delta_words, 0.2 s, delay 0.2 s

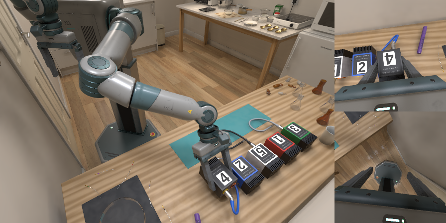R -413 363 648, -3 100 -3, -99 -3 17, 128. L 170 609 307, 26 87 -42, -85 0 -53, 75. Camera 672, -2 67 74, 100 4 0

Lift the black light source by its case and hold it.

R right 14 up 11 near 13 tipnear 9 ccw 17 tipleft 7 close 86 L left 1 up 120 away 1 tipaway 0 close 10
